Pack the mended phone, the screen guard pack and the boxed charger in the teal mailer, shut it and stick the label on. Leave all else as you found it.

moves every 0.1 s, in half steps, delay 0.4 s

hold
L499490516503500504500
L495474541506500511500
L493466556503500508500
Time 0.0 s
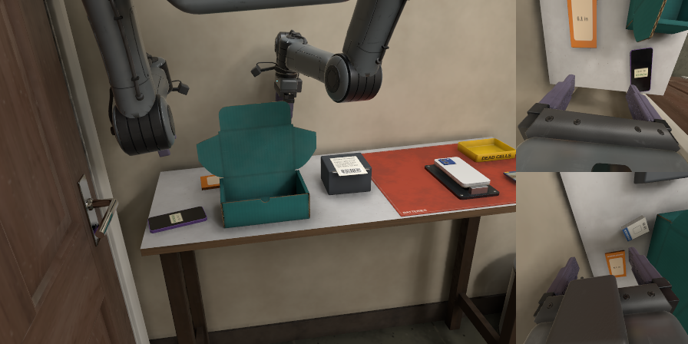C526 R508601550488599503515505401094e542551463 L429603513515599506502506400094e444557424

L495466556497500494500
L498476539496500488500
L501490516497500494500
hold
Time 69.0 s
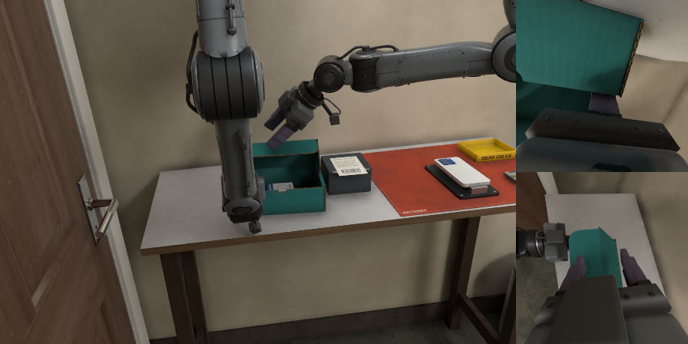C526 R498595495434574516496475597066e613541446 L480621496496517598400502495002e485535394

R501530518465500498500
R501528518465500498500
R501524518465500498500
R501522516469500497500
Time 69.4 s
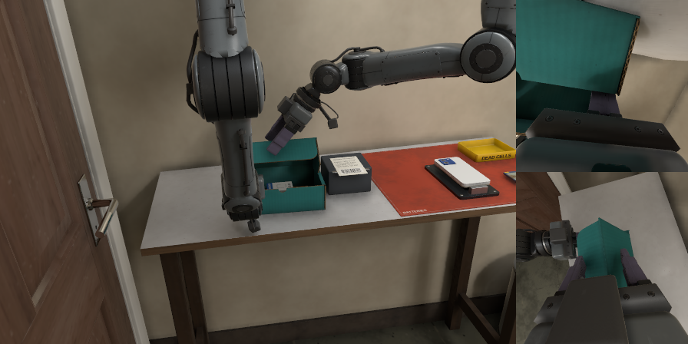C526 R498601497435576494496504600066e602541452 L480620497494518598400500494002e486535394

R501518508479500497500
hold
hold
hold
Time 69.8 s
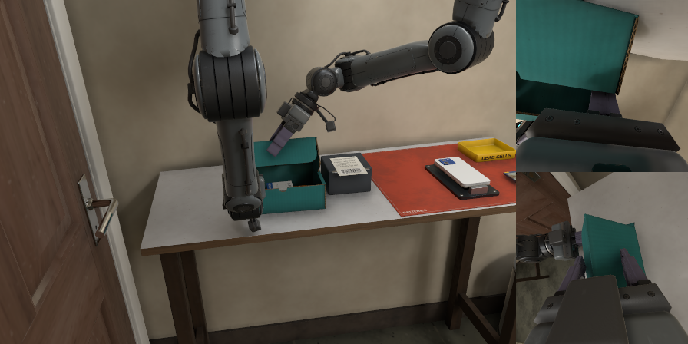C526 R498606501436573476496528596067e592538465 L480620497494518598400500494002e486535394

L502498498500500498526
hold
hold
hold
hold
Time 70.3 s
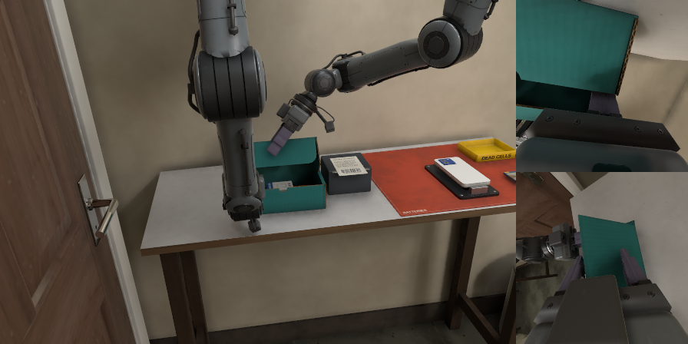C526 R498606501437573473496531595067e591537467 L480620497494518598400501494002e486535394

hold
hold
hold
hold
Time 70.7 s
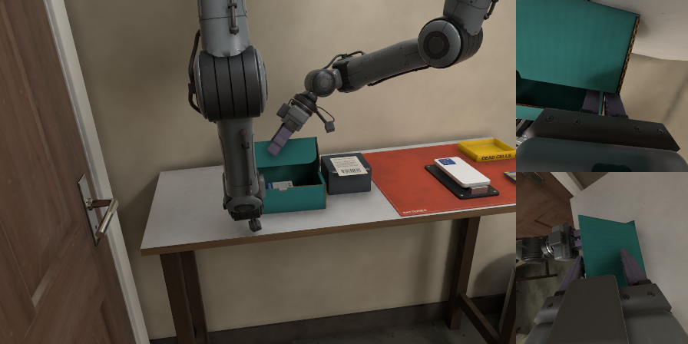C526 R498606501437573473496531595067e591537466 L480620497494518598400501494028e486534393

hold
L501496471
L503490445
L502488427
R501508496500500500500 L502486427
R503514491508500499500 L503488431
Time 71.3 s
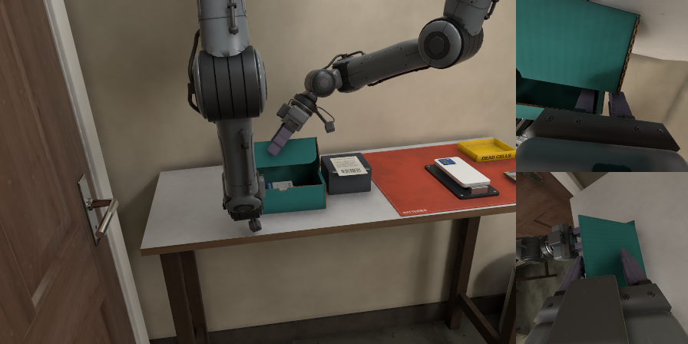C526 R498606501437573474496531595067e591537466 L480619493494518598400501494028e486534392

R502520486518500499500 L505490441
R501524482526500500500 L502494465
R503526481529500501500
R501526484529500501500
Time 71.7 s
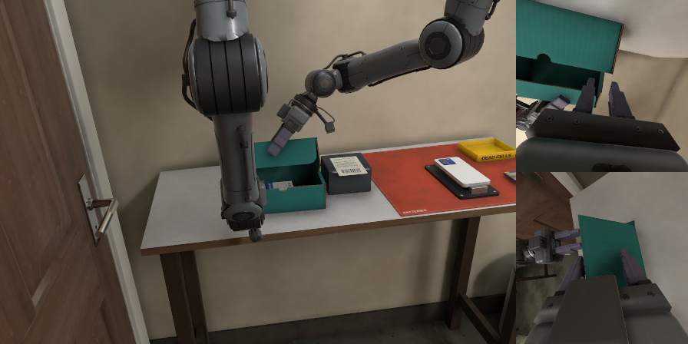C526 R498607500437574478495525597067e592538465 L481617478494518598400501494028e487528381

R501526484530502499500
R502528486530502499500
R502528488528500499500e519502467
R502524489524500500500
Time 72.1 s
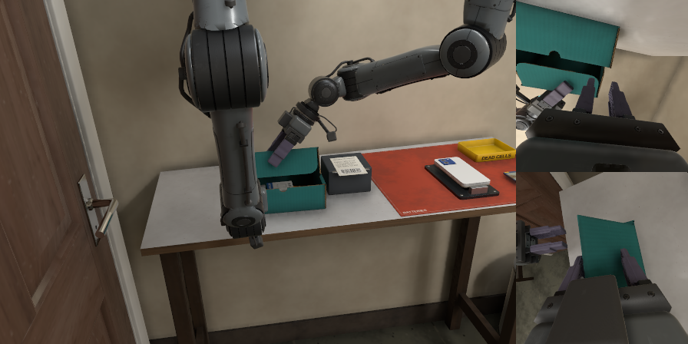C526 R498612497435576495495502600067e600540455 L481616475494518598400501494028e487526378

R503520491520500501500
R501514494512500500500
hold
hold
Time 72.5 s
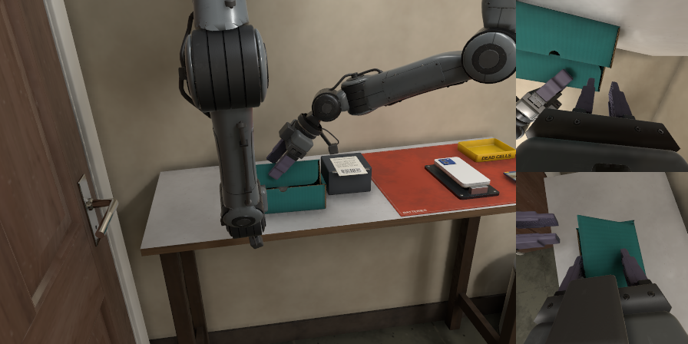C526 R498616495435575510496483598067e606541447 L481616475494518598400501494028e487526378

hold
R502504500498500498527
hold
hold
hold
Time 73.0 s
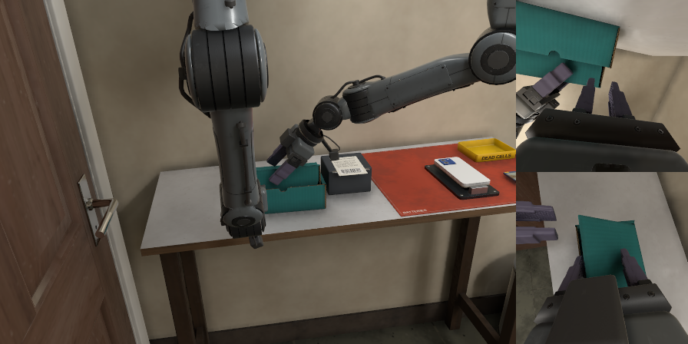C526 R498618494435574515496477597067e606541446 L481616475494518598400501494028e487526379

hold
hold
hold
hold
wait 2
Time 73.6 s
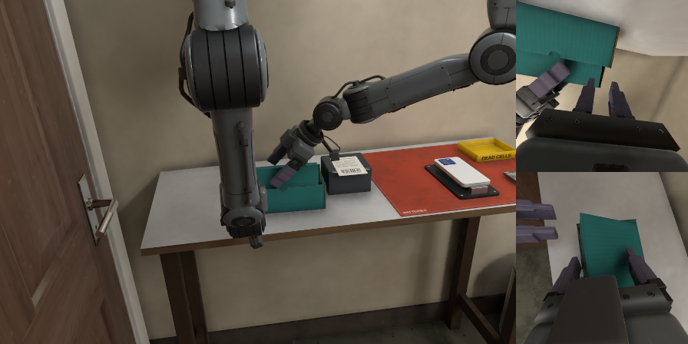C526 R498618494435575514496477597094e606541446 L481616475494518598400501494028e487526378

R499488484498500500500
R499478470
R500478462498500500500
R500482464
R501498467
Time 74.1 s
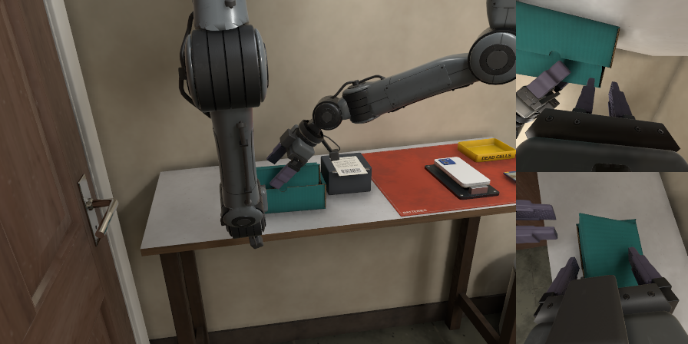C526 R498617493435575514496478597094e607541445 L481616475494518598400501494028e487526378

R501518471
R503532479
R500538486498498500500
R500538490
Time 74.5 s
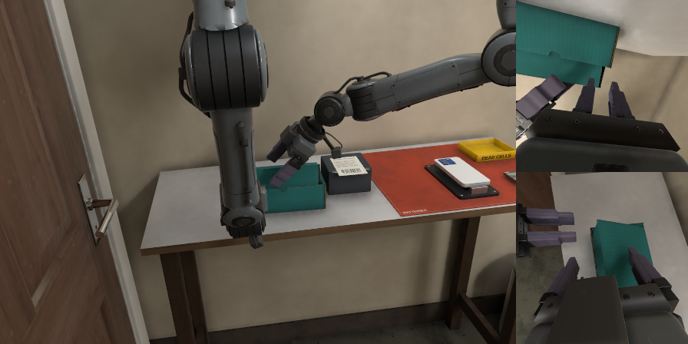C526 R499615484435575513496479598094e610541440 L481616475494518598400501494028e487526379

R501532494
R501528496
R500524498
R500514498
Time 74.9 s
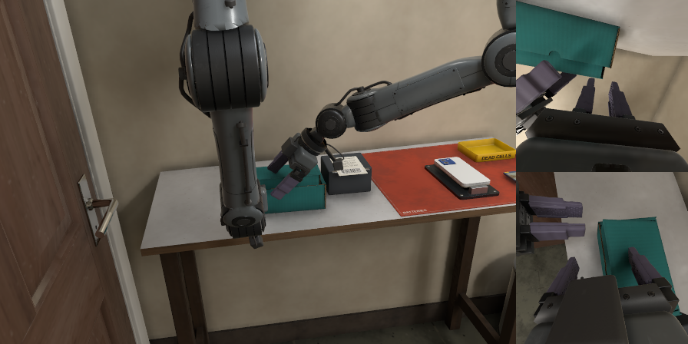C526 R499621482435575513495479598094e608541440 L481616475494518598400501494028e487526379

hold
R502506498
R502506498498500498500
hold
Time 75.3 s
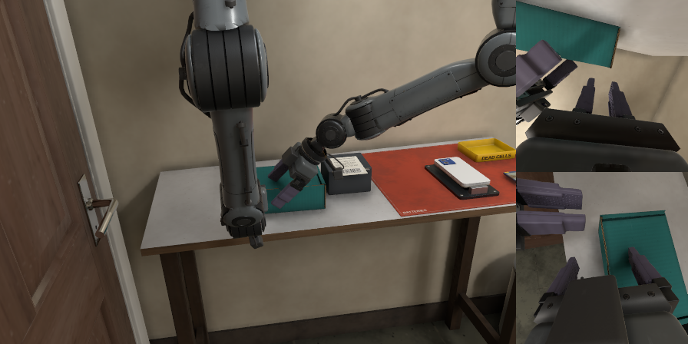C526 R498625481434574513495479598094e607541441 L481616475494518598400501494028e487526379

hold
R502478498 L502494502494504515472
R502454498498500498460 L505488503487508531500
R504446501506504497460 L507484503480508540500
R511456506515508493460 L505484503477510544500
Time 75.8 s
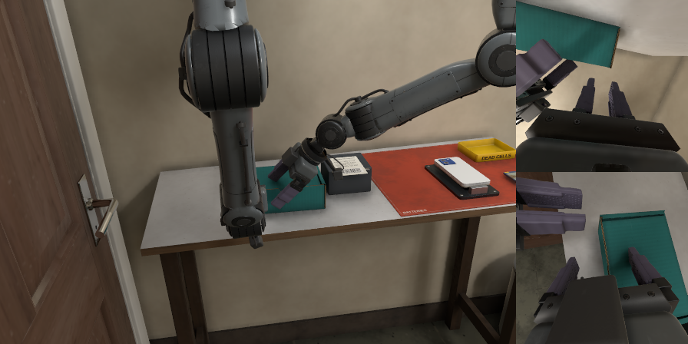C526 R498625481435574514495478597094e607541441 L481616475494518598400501494028e487526379

R535476506528512487460 L503484504475514547500
R560496510538516484460 L501484504475514547500
R586512508543518481472 L500484502475516545500
R605518507545518480500 L500486502475518543500
